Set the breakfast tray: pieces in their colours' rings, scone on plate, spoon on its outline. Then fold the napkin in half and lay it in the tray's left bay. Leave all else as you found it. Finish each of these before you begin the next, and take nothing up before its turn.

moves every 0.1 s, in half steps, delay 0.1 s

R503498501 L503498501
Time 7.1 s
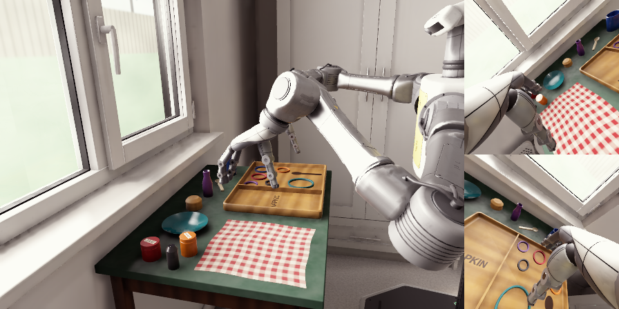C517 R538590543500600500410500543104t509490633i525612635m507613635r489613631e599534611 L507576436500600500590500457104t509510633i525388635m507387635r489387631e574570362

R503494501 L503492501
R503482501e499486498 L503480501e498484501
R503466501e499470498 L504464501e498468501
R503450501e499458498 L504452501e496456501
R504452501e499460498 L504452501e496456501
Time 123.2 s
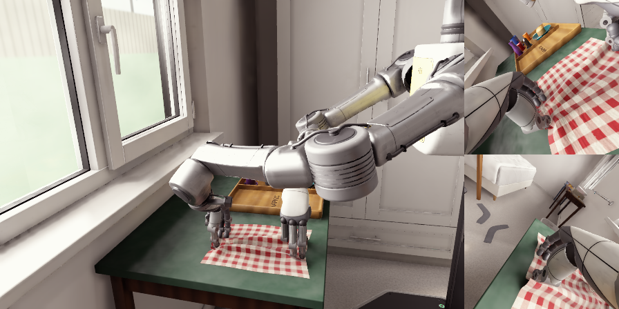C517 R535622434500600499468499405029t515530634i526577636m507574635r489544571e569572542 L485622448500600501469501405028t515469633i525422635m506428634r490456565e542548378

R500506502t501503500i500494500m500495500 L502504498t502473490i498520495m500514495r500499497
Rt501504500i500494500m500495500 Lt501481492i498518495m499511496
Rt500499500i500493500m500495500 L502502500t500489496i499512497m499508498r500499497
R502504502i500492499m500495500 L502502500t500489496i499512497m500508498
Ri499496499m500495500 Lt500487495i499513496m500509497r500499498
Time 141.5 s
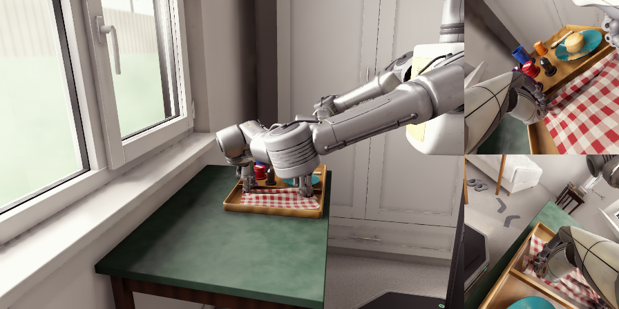C517 R555619509500600500471500404000t517539633i525553635m505549634r489547560e601567611 L506619524500600500471500404000t518452632i526440636m506444634r489453560e529554421

Rt501515495 L500500498t501488495
Rt501516495 Lt501488495
Rt501515495 Lt501488495
Rt501515495 Lt501488495
Rt501515494 Lt501488495
R502498500t501515494 L502496500t501488495
R501488496t501515495 L499486496t501488495
R499476492t501515495 L497474492t501488495
R497462486t501516495 L496462489t501488495
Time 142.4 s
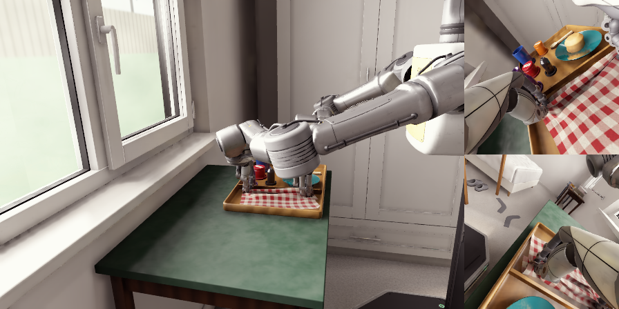C517 R555617509500600500471500404000t517539633i525553635m505549634r489547560e600565611 L506617523500600500471500404000t518452632i526440636m506444634r489453560e529553420

R497452482t501515495 L495450483t501488495e492470487
R494442477t501515494 L493442475t501488495e492464479
R490438467t501515494 L490438467t501488495e493462475
R488436455500502500500t501515494 L486434460t501488495
R486438446t501515495 L487438450500502500500t501488495
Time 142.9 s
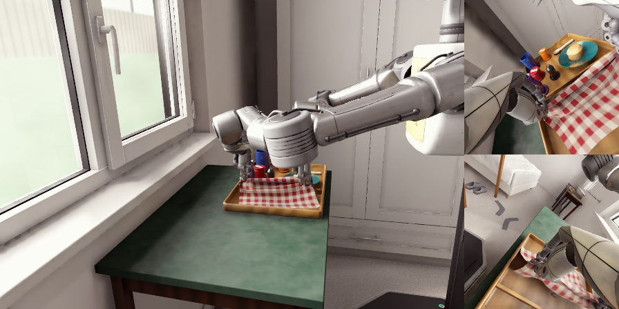C517 R552603502500600500471500404000t517539633i525553635m505549634r489547560e590559606 L503603517500600500471500404000t518452632i526440636m506444634r489453560e528544412

R482446436500504500500t501515495 L485446442500504500500t501488495
R481458428500506500500t501515495 L482456436500504500500t501488495
R478470423498506500500t501515495 L479468431500506500500t501488495
R477480419498506500500t501515495 L480480426500506498500t501488495
R478490417500506500500t501515495 L480490424500506498500t501488495
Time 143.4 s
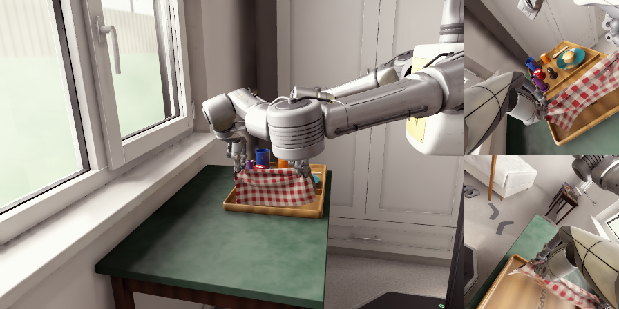C517 R547592484501600500467500406000t517539633i525553635m505549634r489547560e575556589 L498592500499600501467500406000t518452632i526440636m506444634r489453560e530538399

R478496417500506502500t501515494 L480496426498506500500t501488495
R480498422498506502500t501515494 L481500430498506500500t501488495e511494470
R483498430498504502500t501515495 L482498436t501488495e509488472
R485500442498504502500t501515495 L486498446500502500500t501488495e508496478
R487500452t501515495 L490498455500504500500t501488495e507502484
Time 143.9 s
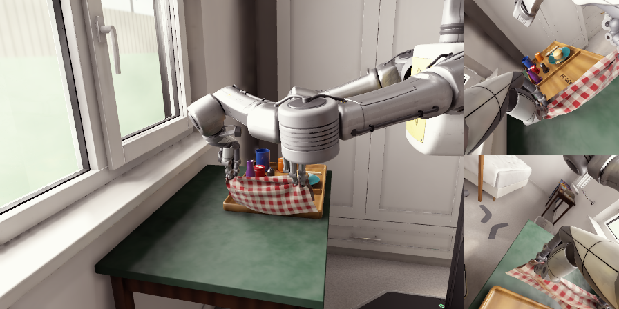C517 R540591463501600501463501407000t517539633i525553635m505549634r489547560e566556570 L493591482499600501463500407000t518452632i526440636m506444634r489453560e533536389

R491500463t501515495 L491500465t501488495e504502491
R496500476t501515495 L494500477t501488495e500500498
R498498488t501515495 L498498488t501488495
R500498498500502500500t501515494 Lt501488495
Rt501515494 Lt501488495
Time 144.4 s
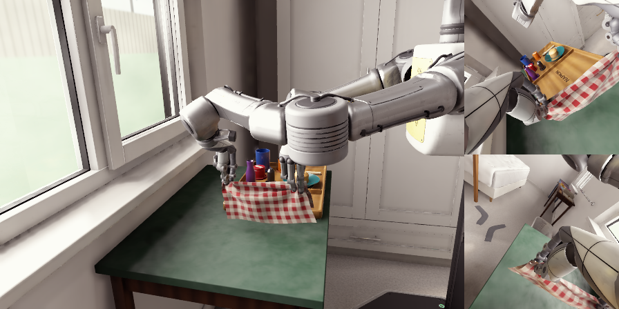C517 R538591455501600500462500408000t517540633i525553635m505549634r489547560e564556564 L491591475500600501461501408000t518452632i526440636m506444634r489453560e535536386

Rt501515494 Lt501488495
Rt501515495 Lt501488495
Rt501516495 Lt501488495
Rt501516495 L503498504t501488495
Rt501515495 Lt501488495
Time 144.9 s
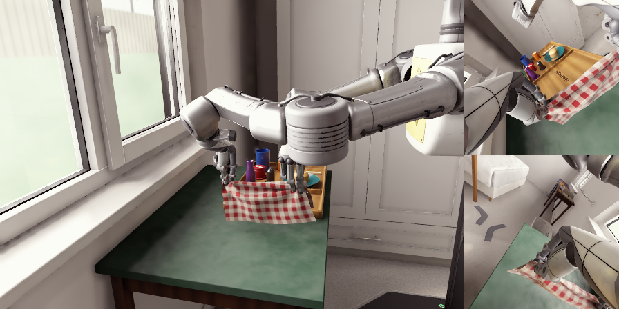C517 R538591455501600500461501408000t517540633i525553635m505549634r489547560e564556564 L491591475500600501461500408000t518452632i526440636m506444634r489453560e534536387

Rt501515494 Lt501488495
Rt501515494 Lt501488495
Rt501515494 Lt501488495
Rt501515495 Lt501488495
Rt501515495 Lt501488495
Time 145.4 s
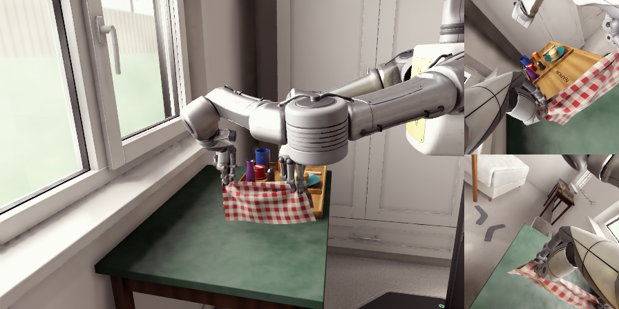C517 R538591455501600500461501408000t517539633i525553635m505549634r489547560e565556564 L491591475500600501461500408000t518452632i526440636m506444634r489453560e534536387

Rt501515495 Lt501488495
Rt501515495 Lt501488495
Rt501515495 Lt501488495
Rt501515494 Lt501488495
Rt501515494 Lt501488495
R505500503t501515495 L505500503t501488495
R505508507t501515495 L506506509t501488495
R506516513t501515495 L507516515t501488495
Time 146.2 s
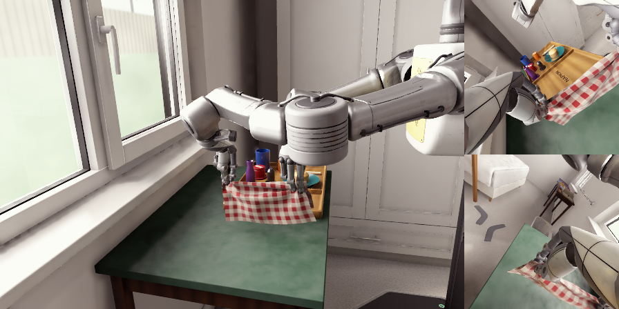C517 R538592456501600500461501408000t517539633i525553635m505549634r489547560e565557564 L491592476500600501461500408000t518452632i526440636m506444634r489453560e534536387

R510524521t501515495 L508524519t501488495
R511530524t501515495 L510528523t501488495
R511534528t501515495 L511532528t501488495
R514536532t501515494 L514536532t501488495
R515536538t501515494 L515538536t501488495
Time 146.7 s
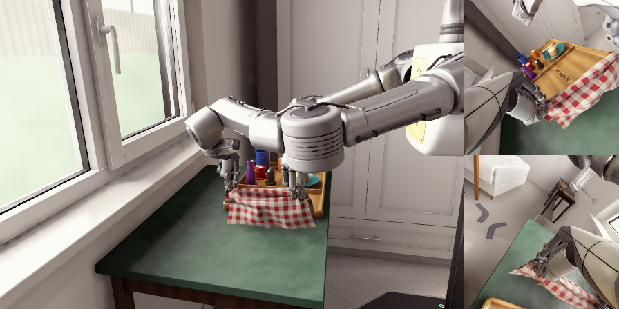C517 R540601462501600500461500408000t517539633i525553635m505549634r489547560e569563571 L493600482500600500461500408000t518452632i526440636m506444634r489453560e533541391

R516536540t501515494 L516536542t501488495
R514532544t501515495 L515530546t501488495
R517528548t501516495 L515526548t501488495
R519524549t501516495 L517524550t501488495
R517522550t501515495 L517522550t501488495e489510541
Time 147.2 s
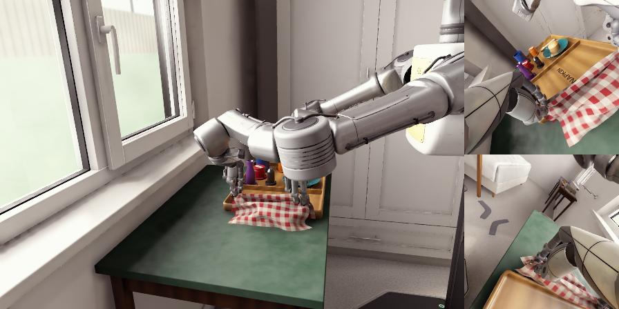C517 R544609474500600500461500408000t517540633i525553635m505549634r489547560e577568582 L497609494500600500461500408000t518452632i526440636m506444634r489453560e532548400

R518520552t501515494 L517518550t501488495e490510543
R518518554t501515494 L518516552t501488495
R518516554500500500500t501515494e531496549 L518516554t501488495
R518514552t501515495e531494547 L516512554t501488495
R518514552t501515495e533494545 L518512554t501488495
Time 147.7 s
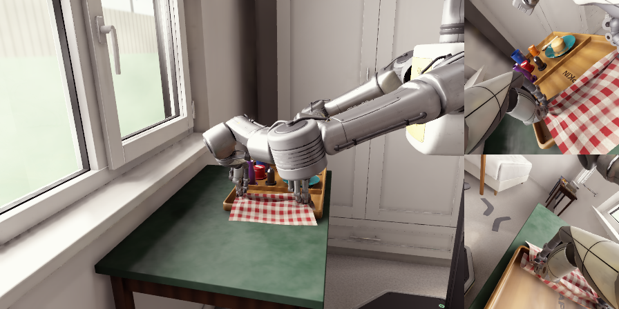C517 R549614489500600500461500408000t517539633i525553635m505549634r489547560e586569595 L501614508500600500461500408000t518452632i526440636m506444634r489453560e530551410

R518514552t501515495 L518514552t501488495
R515512548t501515495 L517512548t501488495
R516510542t501515495 L514510542t501488495
R513510536t501515494 L512508534t501488495
R509508529t501515494 L511506528t501488495
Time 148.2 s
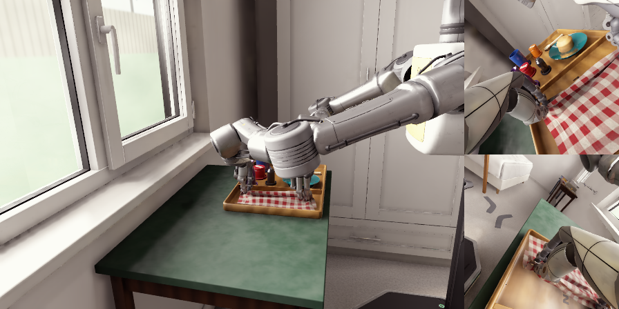C517 R552618501500600500461500408000t517539633i525553635m505549634r489547560e595568605 L505618521500600500461500408000t518452632i526440636m506444634r489453560e529554420

R508504521t501515495 L508504523t501488495
R507502515t501515495 L507502515t501488495
Rt501515495 L503500506500500500500t501488495
Rt501515495 Lt501488495
Rt501515495 Lt501488495i497512496
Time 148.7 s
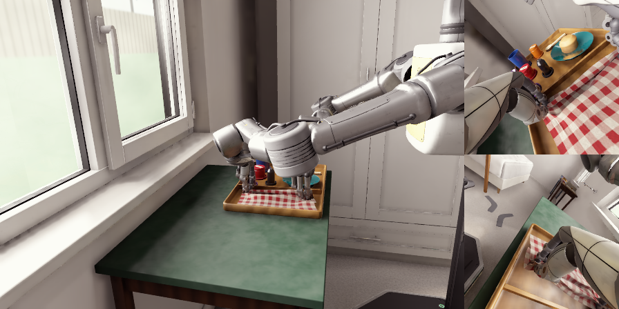C517 R553619505500600500461500408000t517539633i525553635m505549634r489547560e598567608 L506619524500600500461500408000t518452632i526440636m506444634r489453560e529555423

Rt501515495 L502498500t501488495
R502496500t501515495 L502494500t501488495
R502488498t501515495 L502486498t501487495
R501476496t501515494 L501474496t501487495
R501464496t501515494 L499464496t501487495
R502458498500500502500t501515494 L499456496t501487495
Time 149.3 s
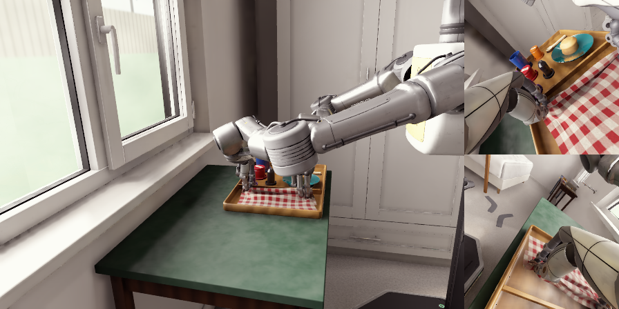C517 R553615504500600500461500408000t517539633i525553635m505549634r489547560e596564608 L506615524500600500461500408000t518453632i526440636m506445634r489453560e529552422

R502452502501496504500t501515495 L502446498501498504500t501487495i497512495e490468492
R506450509503494506500t501516495 L502436500503494508500t501487495e490464488
R510450519503492508500t501516495 L503432506504492509500t501487495e492466489
R511454526504492509500t501515495 L506434513504492509500t501487495
R510460533504492509500t501515494 L508444519503492508500t501487495
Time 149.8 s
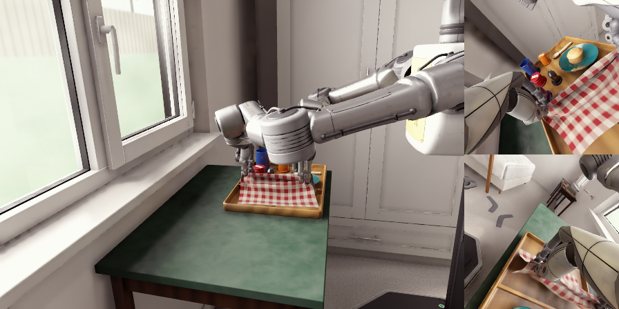C517 R554603507495600502466500406000t517540633i525553635m505549634r489547560e596555613 L506600525494600502465500406000t518453632i526440636m506444635r489453560e527543419

R510468533503494508500t501515494 L508454523503494508500t501487495
R510476531501496506500t501515494 L506464523501496506500t501487495
R509482525501496504500t501515495 L508474519501496504500t501487495
R507486517t501515495 L506480513503496504500t501487495
R504490509502498502500t501516495 L503486508t501487495
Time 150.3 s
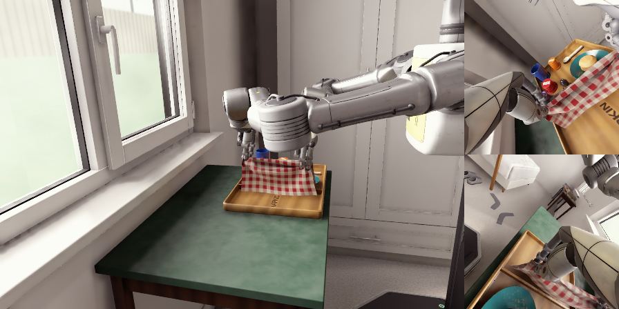C517 R556596515489599503470500404000t517539633i525553635m505549634r489547560e601547619 L507590530489599503470500405000t518452632i526440636m506444635r489453560e526539421

Rt501515495 Lt501487495
Rt501515494 Lt501487495
Rt501515494 Lt501487495
Rt501515494 Lt501487495
Rt501515495 Lt501487495
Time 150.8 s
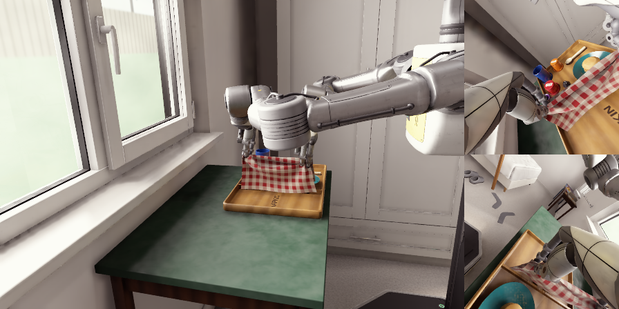C517 R556595516488599504471500404000t517539633i525553635m505549634r489547560e601547620 L507589531488599504471500404000t518452632i526440636m506444635r489453560e526539421

Rt501516495 Lt501487495
Rt501516495 L501498496t501487495
R501500496t501515495 Lt501487494i497513495
Rt501515494 Lt501487494
R502498498t501515494 Lt501487495
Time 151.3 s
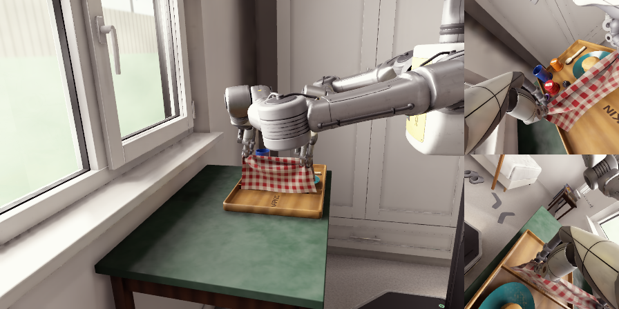C517 R556595516488599504471500404000t517540633i525553635m505549634r489547560e601547619 L507589531488599504471500404000t518452632i526440636m506444635r489453560e526539421

Rt501515494 Lt501487495m500508496
Rt501515495 Lt501487495
Rt501515495 Lt501487495
Rt501515495 Lt501487495
Rt501515495 Lt501487494
Rt501515495 Lt501487494
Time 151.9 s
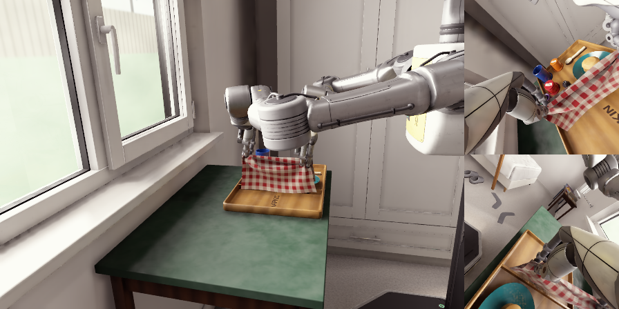C517 R556595516488599504471500404000t517539633i525553635m505549634r489547560e601547619 L507589531488599504471500404000t518452632i527440636m506444635r489453560e526539421

Rt501515495 Lt501487494
R502500498504502499500t501515494 L502498498504502499500t501487495
R501502496515504495500t501515494 L502500498515504495500t501487495
R501502494525506493500t501515495 L502502498525506493500t501487495
R499502492529508493500t501515495 L499504496529506493500t501487495
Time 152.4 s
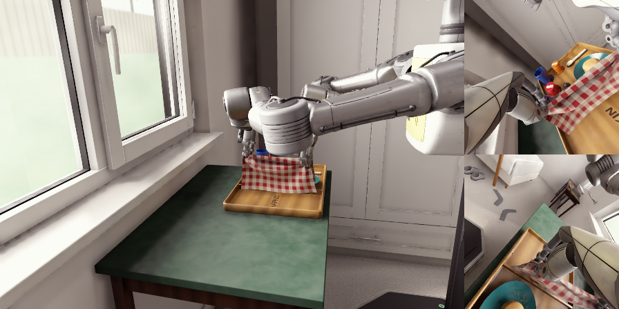C517 R556596516491599514469510406000t517539633i525553635m505549634r489547560e595545616 L507589531491599514468511406000t518453632i526440636m506445635r489453560e527543417

R499502492529508493500t501515495 L502502498529508493500t501487495
R499502492529508491500t501515495 L502502500527508491500t501487495
R501502494529506491500t501515495 L502502500527506491500t501487495
R501502494527506491500t501515494 L502504500527506491500t501487495
R501502494521506494500t501515494 L502504500523506492500t501487495e512536498
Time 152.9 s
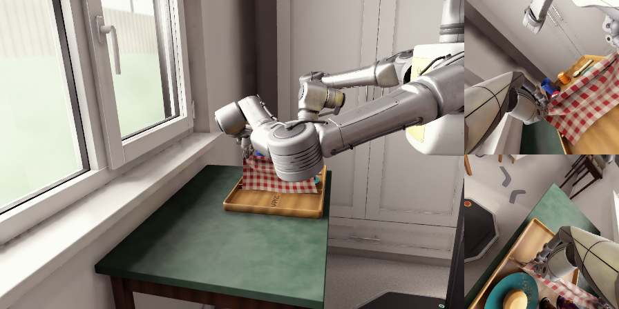C517 R556597516501592539465537414000t517540633i525553635m505549634r489547560e580539604 L508590532501592539464537414000t518453632i526440636m506445635r489453560e531555412

Rt501515494 Lt501487495
R502498500504500499500t501515495 Lt501487495
Rt501515495 L502496502t501487494
Rt501515495 Lt501487494
Rt501515495 Lt501487495
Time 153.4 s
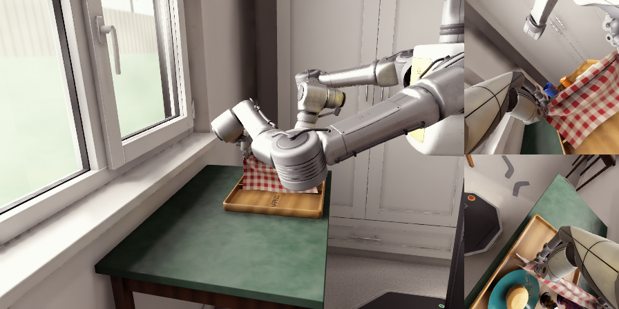C517 R556597515503590544464542417000t517540633i525553635m505549634r489547560e578538601 L508590533503590544464542417000t518453632i526440636m506445635r489453560e531557411

Rt501515495 Lt501486495
Rt501515495 Lt501486495
Rt501515494 Lt501486495
Rt501515494 Lt501486494
Rt501515495 Lt501486494
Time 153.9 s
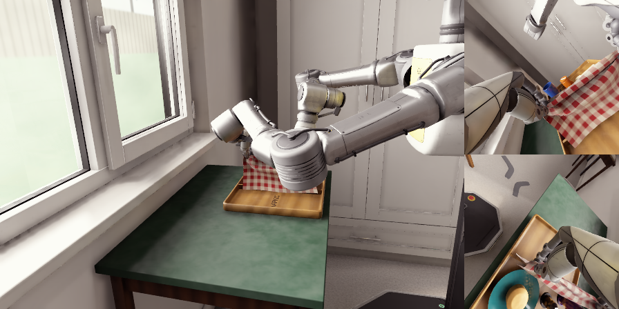C517 R556597515503590544464542417000t517540633i525553635m505549634r489547560e578538601 L508590532503590544464542417000t518453633i526440636m507445635r489453560e531557411

Rt501515495 Lt501486494m500509495
Rt501515495 Lt501486494
Rt501515495 Lt501486494
Rt501515495 Lt501486494
Rt501515494 Lt501486494
Rt501515494 Lt501486494
Rt501515495 Lt501486494
R502502498t501515495 L502500498t501486494
R501506496t501515495 L501506494502500500500t501486494
R500510490502498498500t501515495 L497512486504498499500t501486494
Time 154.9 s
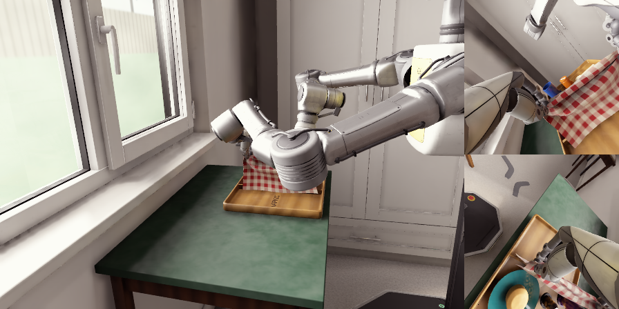C517 R555597515503590544464542417000t517540633i525553635m505549634r489547560e578538600 L508591532503590544464542417000t518453632i526440636m507445635r489453560e532557411

R499512486504496497500t501515495 L496516480504496497500t501486494
R497514482506496497500t501515494 L495520474503496495500t501486494
R496516478505496495500t501515494 L492520469505496495500t501486494
R495518474507494495500t501515494 L491522465507494495500t501486494
R495518472507494495500t501515495 L491524461507494495500t501486494
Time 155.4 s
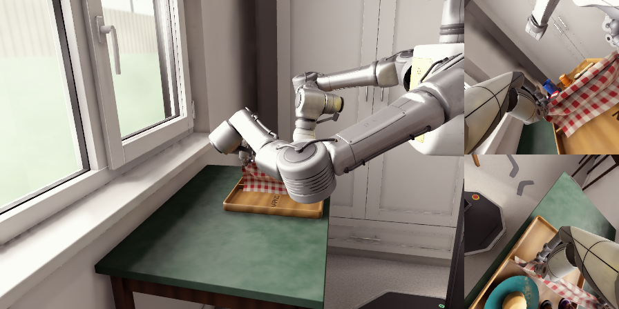C517 R554602510505587549470548418000t517539633i525553635m505549634r489547560e573540593 L505596525505587548469547417000t518453632i526440636m507445635r489453560e536563405

R497518472507494495500t501515495 L493526461507494495500t501486494
R495518474507494495500t501515495 L491526461509492494500t501486494
R496520476507492495500t501515495 L491526463509492494500t501486494
R496520476507492495500t501515495 L493528463507494495500t501486494
R496522476509494496500t501515495 L493530465507494495500t501486495m499508496
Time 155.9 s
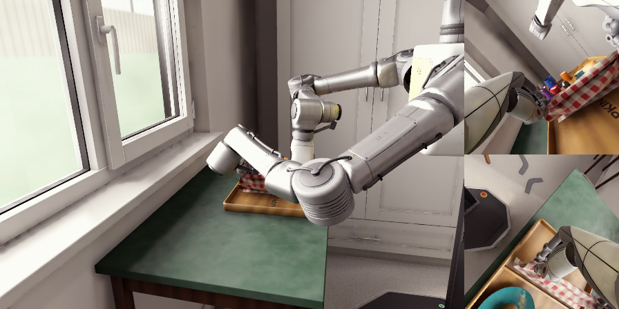C517 R552607503507583555478555420000t517540633i525553635m505549635r489547560e567542582 L503604514506583555477555420000t518453632i526440636m507445635r489453560e542571397

R496524478509494496500t501515494 L491530465509494494500t501486494e522524486
R496524478507494495500t501515494 L494530467509494494500t501486494
R496524480505494495500t501515494 L495530471507494495500t501486494
R499524484506494497500t501515495 L496530476506494497500t501486494
R498520488506494499500t501515495 L496524480506494497500t501486494
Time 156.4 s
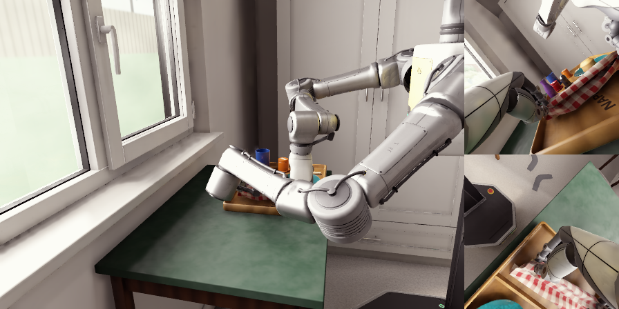C517 R551614498507578562485562423000t517539633i525553635m505549635r489547560e563544572 L500612506507578562485562423000t518453633i526440636m507445635r489453560e549578393

R500516490504496499500t501515495 L499520484t501486494
R501512494502498500500t501515495 L500516490502498498500t501486494
R501508496502498500500t501515495 L499510494502498500500t501486494
R500504500t501515495 Lt501486494
Rt501515494 Lt501486494
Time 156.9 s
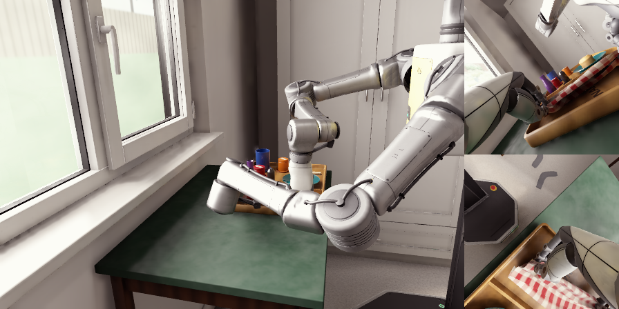C517 R550618496507576564488565425000t517540633i525553635m505549635r489547560e562546568 L499616503506576564487564424000t518453632i526440636m507445635r489453560e551581392

Rt501515494 Lt501486494
Rt501515495 Lt501486494
Rt501515495 Lt501486494
Rt501515495 Lt501486494
R502498502t501515495 L503498504t501486494
R503498504t501515495 Lt501486494
Rt501515494 Lt501486494
Rt501515494 Lt501486494
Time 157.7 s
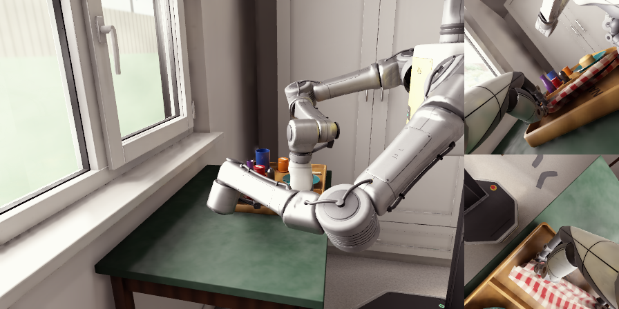C517 R550617497506576564488565425000t517539633i525553635m505549635r489547560e562546568 L499616503506577564487564424000t518453632i526440636m507445635r489453560e551581392

Rt501515495 Lt501486494
Rt501515495 Lt501486494
R501496496500504498500t501515495 L502496502500504498500t501486494
R500494488500508498500t501515495 L500496502500506498500t501486494
R497492482500510498500t501515495 L498498502500510498500t501486494
R496492480499512496500t501515494 L500498502499512496500t501486494
R496492480497514496500t501515494 L500498502499514496500t501486494
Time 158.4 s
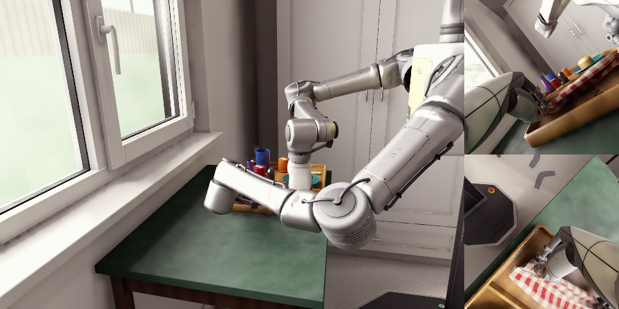C517 R550616493512576564484565425000t517540633i525553635m505549635r489547560e562546565 L499616503511576563484564425000t518453632i526440636m507445635r489453560e549581396

R496492480498512498500t501515494 L500498502499514496500t501486494
R497492482500510498500t501515495 L501496504499512496500t501486494
R497494486500508498500t501515495 L500498502498508498500t501486494
R499496494t501515495 L502498500498504500500t501486494
Rt501515495 Lt501486494
